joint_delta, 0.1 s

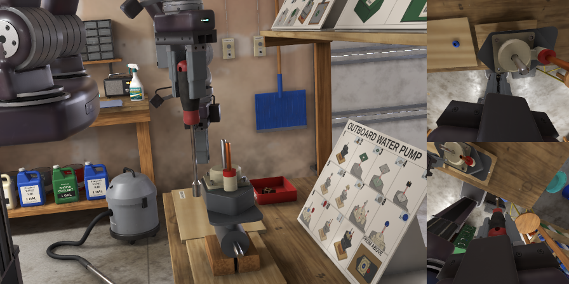R joints 23 6 9 124 -1 42 -58, 330 -307 432, -1 0 -100, 58 -82 -1, 32. L joints -39 18 62 65 0 35 25, 367 -61 252, 0 0 -100, -25 -97 -1, 9. Torso joints 990. Base. Camera 267 -1110 533, 12 97 -23, 99 -14 -7

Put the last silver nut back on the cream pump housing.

R500499500501500501500491 L499519505490503482499491 B500500500
